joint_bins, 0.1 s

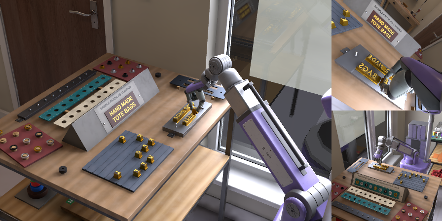R joints 20 125 81 9 -97 -16, 568 -141 48, -13 -1 -99, 99 0 -13, 0, tips 16 36 122, 16 63 122, 7 33 70, -8 29 64, -17 31 57. Torso joints 289. Base. Camera -86 1203 1021, 42 -72 -55, -86 -51 1

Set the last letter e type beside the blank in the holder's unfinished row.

128 127 127 128 129 128 0 128 128 128 128 128 128 128 128 128 128 128 128 128 128 128 128 128 128 128
